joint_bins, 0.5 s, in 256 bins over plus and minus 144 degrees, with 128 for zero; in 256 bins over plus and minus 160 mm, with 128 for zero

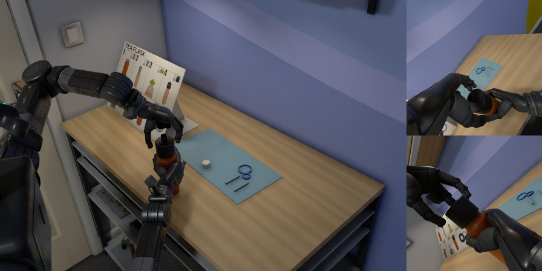R joints 38 -11 -61 78 -161 8 -89, 413 334 116, -19 98 3, 98 19 12, 25, tips 25 39 122, 20 100 125, 3 59 122, -15 65 123, -31 111 98. L joints 137 73 -117 126 79 -73 55, 426 298 200, 0 0 -100, -100 -1 0, 69, tips 15 -5 125, 23 -88 125, 6 -89 126, -10 -40 65, -21 -39 58. Torso joints 263. Base. Camera 277 -698 900, 22 79 -57, 95 -31 -6

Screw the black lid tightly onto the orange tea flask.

128 128 128 128 128 128 128 27 128 128 128 128 128 128 128 128 128 128 128 128 128 128 128 126 110 126 122 133 104 180 181 128 128 128 128 128 128 128 128 128 128 128 129 128 128 128 129 128 128 128
